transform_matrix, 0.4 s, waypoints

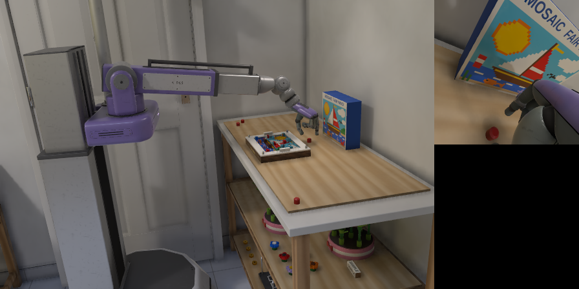R 768 83 53, 0 0 -100, 93 -37 0, 24, tips 15 20 122, 15 81 123, 6 36 87, -9 32 78, -18 32 70. Base. Camera 384 -1516 582, 0 95 -33, 100 -3 -8
matrix: 0.373 0.928 0.001 0.768 0.928 -0.373 0.000 0.083 0.001 0.000 -1.000 0.053; gripper: 0.024; thumb: 0.015 0.020 0.122; index: 0.015 0.081 0.123; middle: 0.006 0.036 0.087; ring: -0.009 0.032 0.078; little: -0.018 0.032 0.070
base: 0.000 0.000 0.000

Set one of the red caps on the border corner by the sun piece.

matrix: 0.373 0.928 0.001 0.769 0.928 -0.373 0.001 0.083 0.001 0.000 -1.000 0.045; thumb: 0.015 0.019 0.122; index: 0.015 0.079 0.123
